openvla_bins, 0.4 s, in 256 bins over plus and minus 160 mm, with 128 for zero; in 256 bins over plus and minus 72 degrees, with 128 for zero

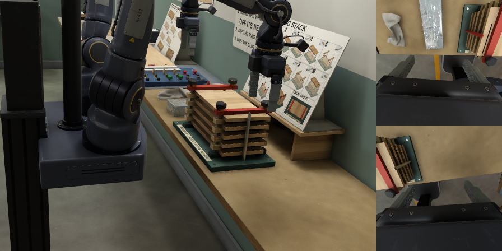R 191 -68 1175, -8 93 36, 27 37 -89, 110. L -4 -285 1691, -7 93 36, 26 37 -89, 110. Base. Camera 606, 8 -93 -36

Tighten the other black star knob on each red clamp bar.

127 129 125 129 124 127 255 127 127 130 128 124 126 254 128 128 128
